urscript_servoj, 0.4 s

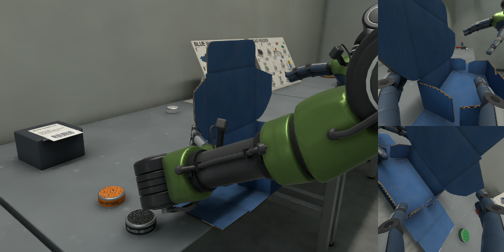R joints 14 -8 120 37 -106 10, 513 -201 156, 76 27 -59, 63 -53 57, 126, tips 0 -75 146, 12 74 147, -12 74 147. L joints 6 23 40 76 -106 -36, 577 37 84, 42 -91 1, -90 -42 -13, 126, tips 0 74 146, 12 -75 146, -12 -74 146. Torso joints 628. Base. Camera 238 573 317, 61 -73 -30, -77 -64 1
servoj([0.2516, -0.1369, 2.0915, 0.6430, -1.8446, 0.1759]) # right
rq_move(0) # right
set_thumb([0.000, -0.075, 0.146]) # right
set_index([0.012, 0.074, 0.147]) # right
set_middle([-0.012, 0.074, 0.147]) # right
servoj([0.1032, 0.4031, 0.6982, 1.3264, -1.8538, -0.6271]) # left
rq_move(0) # left
set_thumb([0.000, 0.074, 0.146]) # left
set_index([0.012, -0.075, 0.146]) # left
set_middle([-0.012, -0.074, 0.146]) # left
set_torso([0.628])
set_base([0.000, 0.000, 0.0000])

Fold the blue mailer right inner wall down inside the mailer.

servoj([0.4274, -0.1102, 1.9853, 0.6232, -1.8202, -0.5805]) # right
set_index([0.012, 0.073, 0.147]) # right
servoj([0.1025, 0.4159, 0.6477, 1.3149, -1.8315, -0.7161]) # left
set_thumb([0.000, 0.074, 0.145]) # left
set_index([0.012, -0.073, 0.147]) # left
set_middle([-0.012, -0.073, 0.147]) # left
set_torso([0.627])
set_base([0.000, 0.000, -0.0003])
